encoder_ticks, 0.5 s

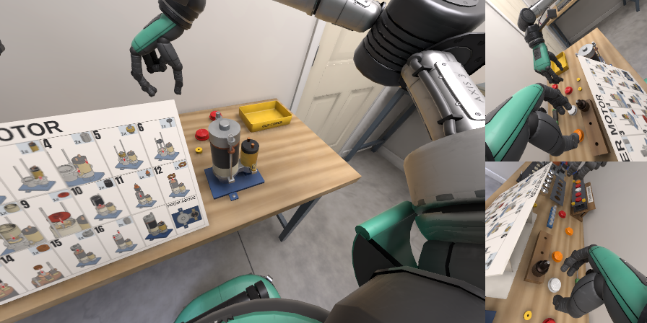R joints 119 31 -96 79 123 -65 -27, 551 -20 243, 0 0 -100, 29 96 0, 41, tips 15 19 124, 23 75 125, 6 75 126, -10 40 66, -22 39 60. L joints 107 51 -60 81 116 -99 -37, 495 212 338, 1 0 -100, -18 98 0, 41, tips 15 -19 124, 24 -75 126, 6 -75 126, -10 -40 66, -21 -39 59. Torso joints 232. Base. Camera 137 -33 421, 60 -30 -75, -39 -92 5
3405,2399,954,2946,3447,1309,1739,41,15,19,124,23,75,125,6,75,126,-10,40,66,-22,39,60,3262,2624,1366,2970,3372,923,1627,41,15,-19,124,24,-75,126,6,-75,126,-10,-40,66,-21,-39,59,232,0,0,2048

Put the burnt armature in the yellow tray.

3294,2117,1067,2529,3523,1022,1251,41,15,20,124,23,74,126,6,74,126,-10,40,65,-21,39,60,3261,2624,1366,2971,3372,924,1628,41,15,-19,124,24,-75,126,6,-75,125,-10,-41,66,-22,-39,59,232,0,0,2048
